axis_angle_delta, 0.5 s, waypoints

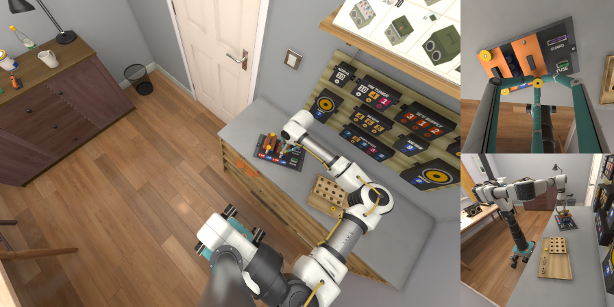R 576 72 105, 1 -2 -100, -48 -88 1, 18, tips 0 -14 199, 13 8 199, -14 8 199. Base. Camera 51 34 1044, 31 26 -92, 63 -77 0

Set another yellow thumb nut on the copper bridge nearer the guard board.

position: 0.0 0.0 0.0; rotation: -0.36 0.09 -0.93 0.4; gripper: 0.3; thumb: 0.0 0.8 -0.2; index: -1.4 -0.6 -0.5; middle: 1.5 -0.7 -0.5
base: 0.0 0.1 0.0
